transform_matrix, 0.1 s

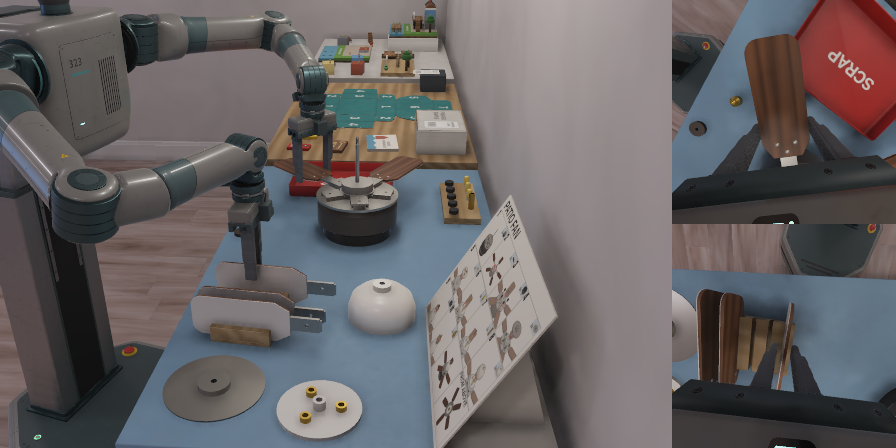R 552 -115 80, 0 0 -100, -16 99 0, 25. L 487 382 106, -3 2 -100, 51 86 0, 84. Base. Camera 1147 -1210 771, -32 85 -43, 94 34 -1
right matrix: -0.987 -0.163 -0.002 0.552 -0.163 0.987 0.001 -0.115 0.001 0.002 -1.000 0.080; gripper: 0.025
left matrix: -0.857 0.515 -0.027 0.487 0.514 0.857 0.016 0.382 0.031 0.000 -1.000 0.106; gripper: 0.084
base: 0.000 0.000 0.000

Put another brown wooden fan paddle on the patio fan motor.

right matrix: -0.987 -0.163 0.001 0.552 -0.163 0.987 0.003 -0.115 -0.002 0.002 -1.000 0.076
left matrix: -0.853 0.522 -0.002 0.497 0.522 0.853 0.003 0.376 0.004 0.002 -1.000 0.107; gripper: 0.074
